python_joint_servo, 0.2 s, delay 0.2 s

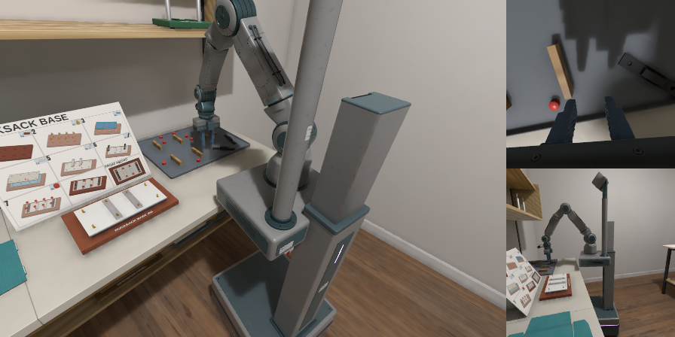R joints -23 34 -15 117 16 34 -5, 490 86 74, -4 0 -100, 3 -100 0, 34. Torso joints 553. Base. Camera -375 513 593, 64 -53 -56, -59 -80 8
arm.servo_j([-0.402, 0.595, -0.260, 2.035, 0.284, 0.589, -0.088])
arm.gripper.move(0.034)
torso.move(0.553)
base.move(0.000, 0.000, 0.000)

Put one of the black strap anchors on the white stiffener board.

arm.servo_j([-0.151, 0.662, -0.265, 1.896, 0.276, 0.632, -0.264])
